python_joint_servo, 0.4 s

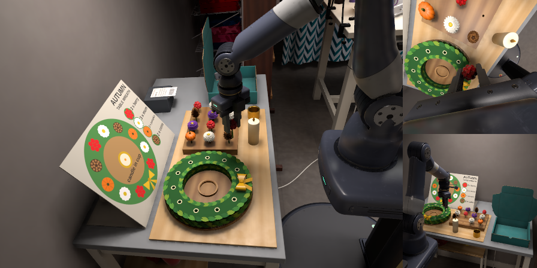R joints 3 26 100 0 54 41, 447 -22 168, 0 -1 -100, -69 -72 0, 31. Torso joints 517. Base. Camera 368 629 695, 21 -74 -64, -98 -17 -12
arm.servo_j([0.055, 0.450, 1.744, -0.007, 0.947, 0.713])
arm.gripper.move(0.031)
torso.move(0.517)
base.move(0.000, 0.000, 0.000)

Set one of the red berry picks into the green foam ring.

arm.servo_j([-0.135, 0.469, 1.797, 0.000, 0.883, 1.020])
arm.gripper.move(0.022)
